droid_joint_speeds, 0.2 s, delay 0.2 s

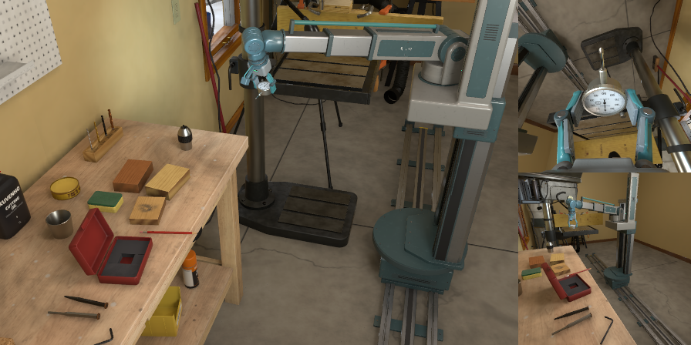R joints -28 97 137 137 -19 -110 -51, 679 256 109, -6 -38 -92, 96 -26 5, 59. Torso joints 693. Base. Camera 174 1948 954, 25 -78 -58, -96 -29 -2

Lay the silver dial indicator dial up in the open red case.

[-0.14, -0.02, 0.090, 0.090, 0.12, 0.09, -0.14, 0.48, 0.000, 0.000, 0.000, 0.00]
